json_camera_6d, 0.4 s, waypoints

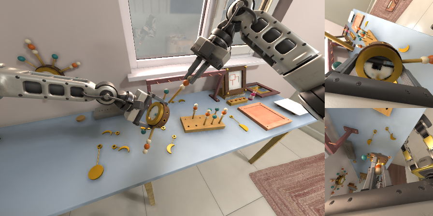R 99 -106 387, -55 72 42, 60 69 -40, 16. L -19 28 451, 73 36 58, -49 87 8, 104. Base. Camera 486, 0 -78 -63
{"right": {"position": [0.099, -0.106, 0.387], "rotation": [0.578, -0.030, 0.816, 0.603, 0.690, -0.401], "gripper": 0.016}, "left": {"position": [-0.019, 0.028, 0.451], "rotation": [0.475, 0.339, -0.812, -0.488, 0.869, 0.077], "gripper": 0.104}, "base": [0.000, 0.000, 0.000]}

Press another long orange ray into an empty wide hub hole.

{"right": {"position": [0.085, -0.089, 0.395], "rotation": [0.577, -0.029, 0.816, 0.602, 0.690, -0.401], "gripper": 0.000}, "left": {"position": [-0.019, 0.028, 0.450], "rotation": [0.474, 0.339, -0.813, -0.487, 0.870, 0.078], "gripper": 0.094}, "base": [0.000, 0.000, 0.000]}
